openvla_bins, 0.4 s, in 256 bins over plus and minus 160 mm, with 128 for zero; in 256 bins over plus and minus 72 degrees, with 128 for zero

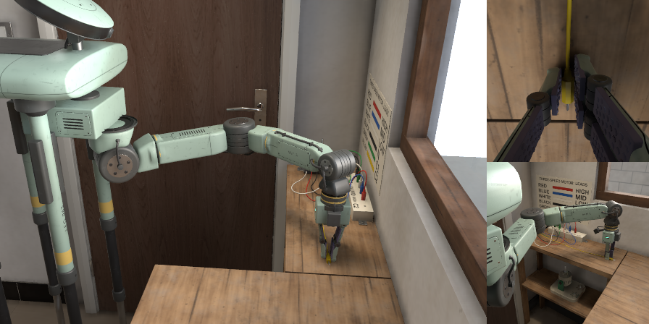R 223 234 1271, -1 93 38, 100 4 -7, 12. Base. Camera 769, 1 -91 -42

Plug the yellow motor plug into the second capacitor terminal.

140 89 129 149 128 125 0 128 128 128
